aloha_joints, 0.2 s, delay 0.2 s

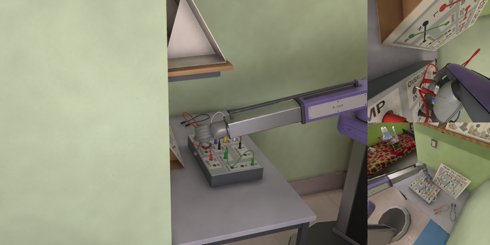R joints 29 79 296 -51 -93 51, 595 -482 900, -66 0 -75, 0 -100 0, 0, tips 17 37 105, 19 56 103, 7 32 70, -8 29 65, -17 31 57. Torso joints 714. Base. Camera 1702 817 1928, -53 -71 -47, -80 60 0
[0.509, 1.373, 0.296, -0.898, -1.615, 0.890, 0.00, 0.017, 0.037, 0.105, 0.019, 0.056, 0.103, 0.007, 0.032, 0.070, -0.008, 0.029, 0.065, -0.017, 0.031, 0.057, 0.714, 0.000, 0.000, 0.000]

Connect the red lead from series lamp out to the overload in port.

[0.520, 1.373, 0.283, -0.901, -1.608, 0.882, 0.00, 0.020, 0.057, 0.091, 0.023, 0.041, 0.091, 0.007, 0.032, 0.070, -0.008, 0.029, 0.063, -0.016, 0.031, 0.058, 0.714, 0.000, 0.000, 0.000]
